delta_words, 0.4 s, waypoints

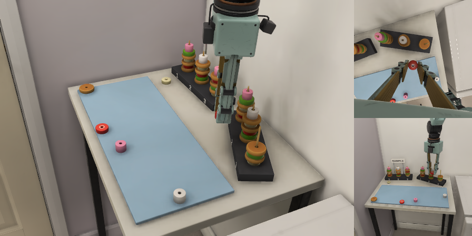R 120 505 744, -1 100 1, 0 1 -100, 35. Camera 659, 1 58 81, 100 -2 0

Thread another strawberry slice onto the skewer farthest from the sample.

R right 73 up 16 near 35 tipright 1 close 1
